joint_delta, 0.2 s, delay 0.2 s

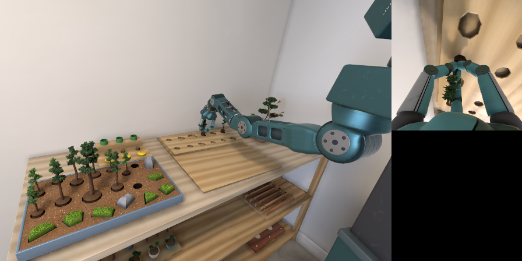R joints -17 68 39 -10 -56 -162, 762 194 58, 21 10 -97, -98 -2 -21, 0, tips 0 -6 152, 7 4 152, -9 5 152. Torso joints 542. Base. Camera -278 468 477, 91 -19 -37, -17 -98 10

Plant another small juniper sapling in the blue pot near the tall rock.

R490522535493442504500t500508496i489494494m511493494 B500500500
